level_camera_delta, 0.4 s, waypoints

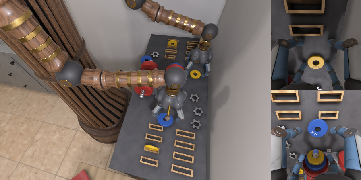R 110 738 355, 2 100 5, -50 -4 87, 135, tips 0 -77 179, 77 0 179, 0 78 179, -78 0 179. L 330 801 664, 0 100 0, 86 0 50, 116, tips 0 68 179, 67 0 179, 0 -67 179, -67 0 179. Base. Camera 1621, -8 84 54, 100 9 0

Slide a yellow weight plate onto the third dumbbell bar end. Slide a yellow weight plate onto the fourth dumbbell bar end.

R500500500500500500501t500500500i500500500m500500500r500500500 L499484500500499500501t500500500i500500500m500500500r500500501 B500500500
